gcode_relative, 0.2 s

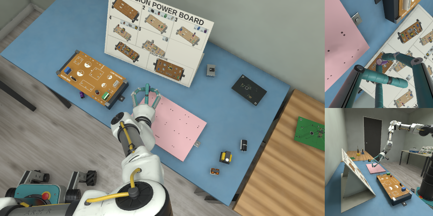R 489 -567 84, 81 -4 -59, 58 -3 81, 42, tips 0 54 154, 13 7 201, -12 7 201. Base. Camera 93 -608 983, 34 -2 -94, 2 -100 3

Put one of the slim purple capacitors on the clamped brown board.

G91 G1 X-0.3 Y-0.3 Z-0.1 A0.0 B0.0 C0.0 S27.6
M100 (base) -2.0 -6.2 2.0
